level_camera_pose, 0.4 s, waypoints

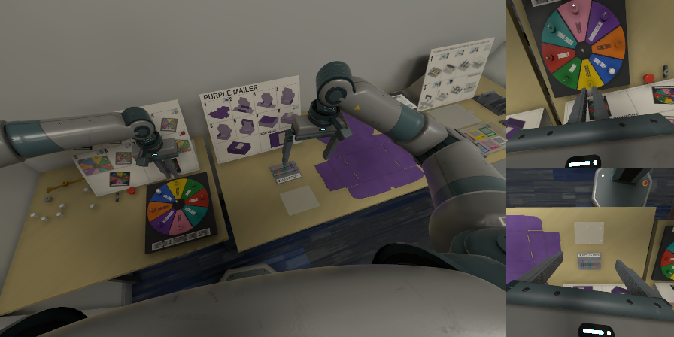R 172 497 370, 0 100 0, -99 0 -17, 128. L -312 625 390, 0 100 0, -97 0 -23, 14. Base. Camera 1516, 0 83 55, 100 0 0
R543624343500600500401500483128 L422656347500600500403500477014 B500500500

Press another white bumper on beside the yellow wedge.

L422657347500600500403500477000
